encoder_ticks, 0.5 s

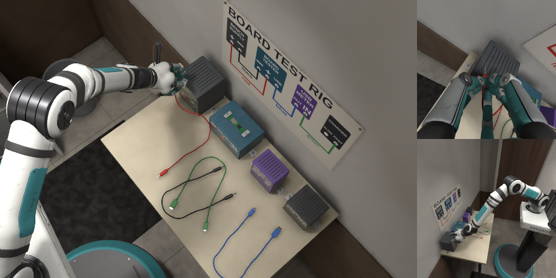R joints -40 59 86 83 -22 51, 679 395 165, 68 9 -73, -10 -97 -21, 8, tips 0 -12 145, 10 -4 144, 6 8 144, -6 13 146, -13 -8 145. Torso joints 842. Base. Camera 385 -274 1369, 20 33 -92, 85 -53 -1
1594,2721,3024,2988,1800,2623,8,0,-12,145,10,-4,144,6,8,144,-6,13,146,-13,-8,145,842,0,0,2048

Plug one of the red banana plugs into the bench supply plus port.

1598,2725,3011,3006,1804,2601,0,0,-9,144,7,-2,142,4,5,142,-4,6,142,-8,-3,142,842,0,0,2048
